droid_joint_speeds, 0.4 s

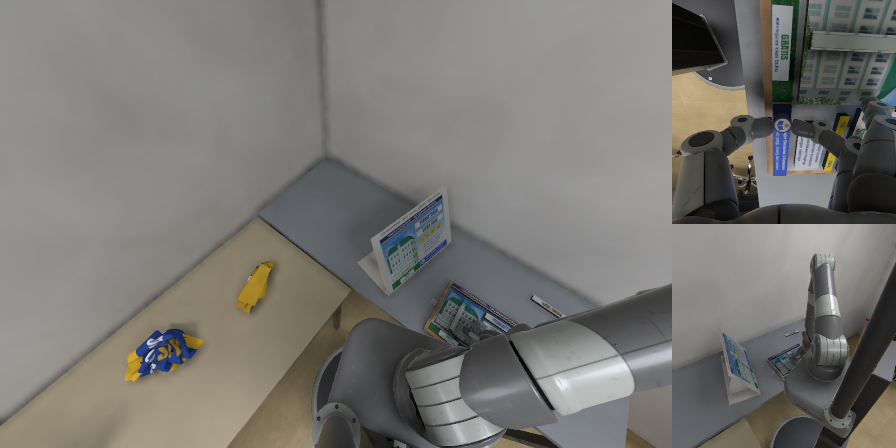R joints 55 53 2 137 5 -15 -30, 254 -243 47, 4 -2 -100, 94 -35 5, 20, tips 0 -24 158, 30 106 171, 0 19 160, -30 108 170. Torso joints 981. Base. Camera 7 180 988, 53 19 -83, 33 -94 0

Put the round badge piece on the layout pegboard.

[0.00, 0.08, 0.00, -0.04, 0.01, -0.05, 0.01, 0.97, 0.000, 0.000, 0.000, 0.000, 0.000, 0.000, 0.000, 0.000, 0.000, 0.000, 0.000, 0.000, 0.000, 0.000, 0.000, 0.000]
